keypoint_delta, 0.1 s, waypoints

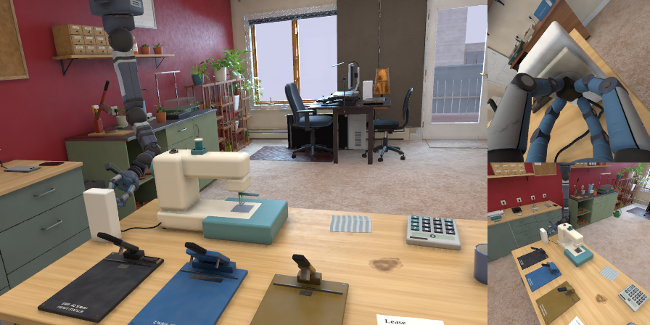R -522 451 1297, -31 33 -89, 11 94 31, 34, tips 0 -20 144, 18 3 144, -1 30 148, -19 3 144. Base. Camera 1345, -2 26 97, 100 7 0

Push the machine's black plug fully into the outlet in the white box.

R500500500502515505498486495t500510495i486499492m500482491r515499492 B500500500
